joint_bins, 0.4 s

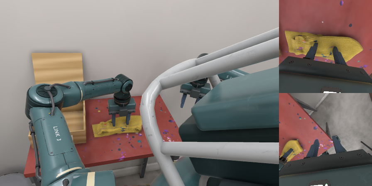R joints 101 39 -89 92 -82 97 -103, 492 -179 130, 1 0 -100, -40 -92 -1, 45. L joints 100 25 -108 82 101 -77 60, 519 110 22, 0 -1 -100, 8 -100 1, 50. Torso joints 274. Base. Camera -80 198 631, 79 -21 -58, -18 -98 11

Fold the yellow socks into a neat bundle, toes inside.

128 128 128 128 128 128 128 104 127 124 129 125 129 128 129 91 128 128 128 128
